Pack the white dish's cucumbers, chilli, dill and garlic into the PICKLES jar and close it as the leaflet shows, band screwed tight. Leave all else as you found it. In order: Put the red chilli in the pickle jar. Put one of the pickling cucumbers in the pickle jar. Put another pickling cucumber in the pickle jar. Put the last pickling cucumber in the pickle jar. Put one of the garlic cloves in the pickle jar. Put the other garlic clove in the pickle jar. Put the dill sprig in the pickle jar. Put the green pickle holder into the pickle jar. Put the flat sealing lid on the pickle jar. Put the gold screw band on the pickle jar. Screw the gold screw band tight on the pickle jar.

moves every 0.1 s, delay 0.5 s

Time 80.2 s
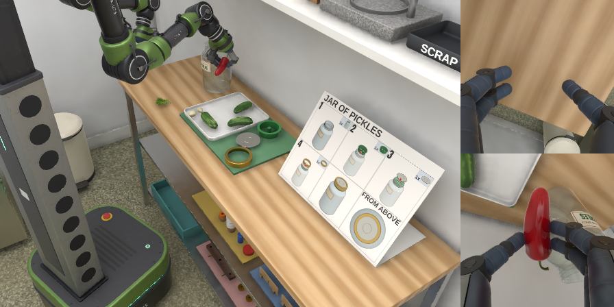C539 R481686617505589546407487535027t500478645i512522647m488522647e414642526 L405712668524596486435504424060t500539645i512462647m488462647e354625626

R492481532521484494500
R492489534521485494500
R492496533519487494500
R493501530516489495500
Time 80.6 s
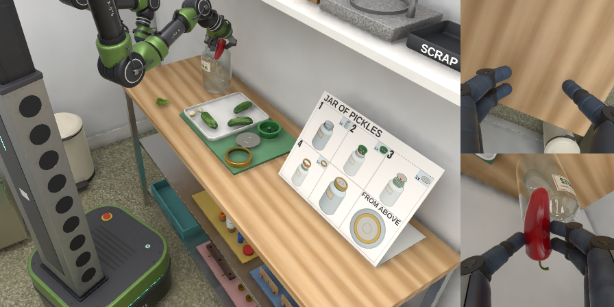C539 R479674625501579562402488517027t500478645i512522647m488522647e413642523 L405712668524596486435504424060t500539645i512462647m488462647e354625626

R495503520511493496500
R497502511
hold
hold
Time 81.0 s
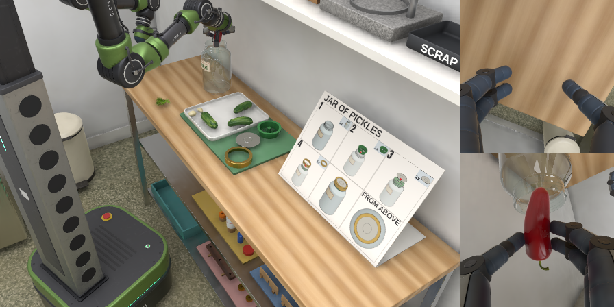C539 R477665636492562578400494495027t500478645i512522647m488522647e413642522 L405712668524596486435504424060t500539645i512462647m488462647e354625626

hold
hold
R499511498
R499522498
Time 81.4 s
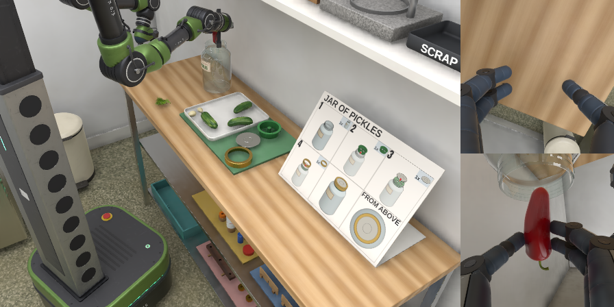C539 R475666644487551585401500485027t500478645i512522647m488522647e414642524 L405712668524596486435504424060t500539645i512462647m488462647e354625626

R499527498
R499524498t500506498i500494498m500494498
R499516499t500502500i500498500m500498500
Rt500499500i500501500m500501500
